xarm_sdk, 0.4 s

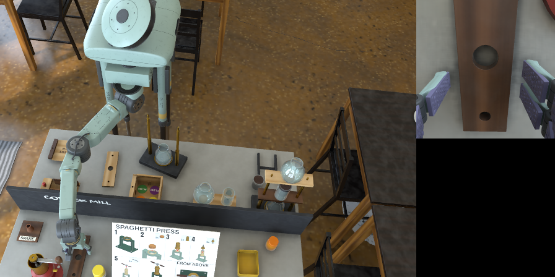R 908 -106 26, -1 0 -100, 2 -100 0, 76. Base. Camera 1469 347 1730, -58 3 -81, -7 99 8
arm.set_servo_cartesian([908.4, -105.7, 26.5, -179.8, 0.5, 1.0])
arm.set_gripper_position(539)
base.move(0.0, 0.0, 0.0)

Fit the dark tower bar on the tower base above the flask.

arm.set_servo_cartesian([912.8, -105.8, 18.9, -179.9, 0.2, 1.0])
base.move(-0.1, 0.0, 0.0)
